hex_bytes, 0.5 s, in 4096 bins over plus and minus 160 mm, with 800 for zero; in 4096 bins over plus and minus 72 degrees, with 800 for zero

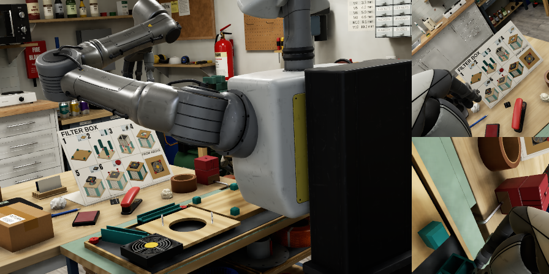R 101 559 1893, 60 77 22, -65 31 70, 0, tips 17 42 134, 18 57 135, 7 47 71, -11 45 63. L -198 168 1587, 0 100 0, 56 0 -83, 104, tips 9 10 133, 25 -112 135, 6 -113 135, -11 -113 131. Base. Camera 617, -1 21 98, 100 7 0

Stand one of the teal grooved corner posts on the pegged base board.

7097766AA800800800FFF80D82D7E18097D97E580180E7E88008137EF800800800800800800000800800800800800800800800800800800800800800800
